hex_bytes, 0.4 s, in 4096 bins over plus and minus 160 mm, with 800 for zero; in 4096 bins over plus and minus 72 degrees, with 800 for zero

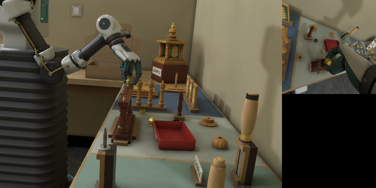R -31 187 985, 0 100 0, 82 0 -57, 21, tips 15 29 124, 24 65 125, 6 65 125, -10 40 60, -21 40 54. Base. Camera 1117, 2 23 97, 100 -7 0

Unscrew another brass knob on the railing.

7F280780180080E3BEF197FC8457E97FE7E87F78007E47F580180C7EA7F380A7DE800800800
